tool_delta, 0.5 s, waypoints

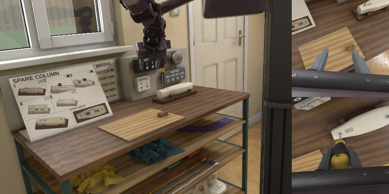R 73 197 1487, 0 100 1, 91 0 42, 33. L 1 155 1080, -12 75 65, 98 0 18, 55. Base. Camera 1182, -2 26 97, 100 8 0

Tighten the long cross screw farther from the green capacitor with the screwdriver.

R500500496501501508468 L501500500 B500500500
